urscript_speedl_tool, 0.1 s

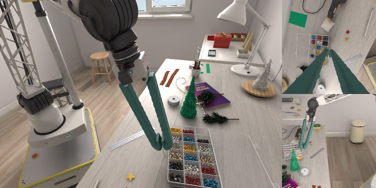R 42 432 330, 27 96 -5, -95 27 17, 3. Camera 499, -4 57 82, 100 7 0

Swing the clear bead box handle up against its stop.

speedl(in_tool([0.001, -0.008, -0.011, 0.00, 0.00, 0.00]), a=5)
rq_move(250)
